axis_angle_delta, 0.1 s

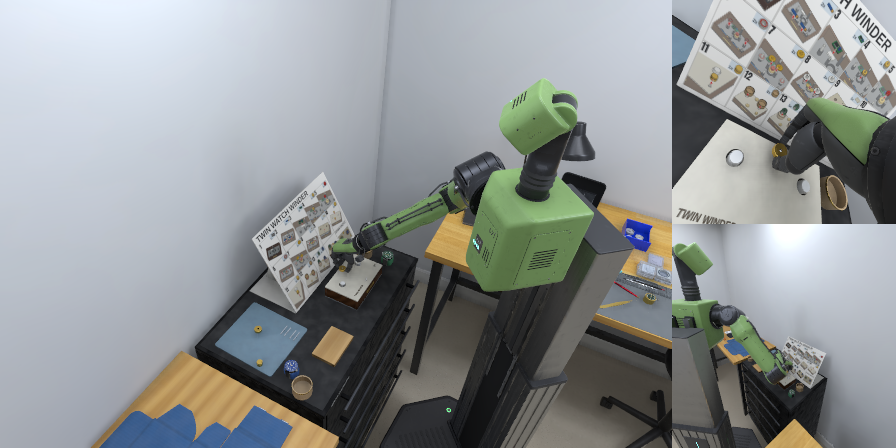R 340 -430 949, 1 -3 -100, 67 -74 2, 14, tips 14 26 125, 16 65 126, 7 45 69, -10 42 62. Base. Camera 637 688 2147, -18 -73 -66, -97 22 2

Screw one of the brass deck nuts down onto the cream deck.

position: 0.0 0.0 0.0; rotation: 0.87 0.44 -0.23 0.1; gripper: 1.6; thumb: -0.6 -0.1 0.0; index: 0.7 0.1 0.0; middle: 0.0 0.0 -0.1; ring: 0.0 0.0 -0.1
base: 0.0 0.0 0.0
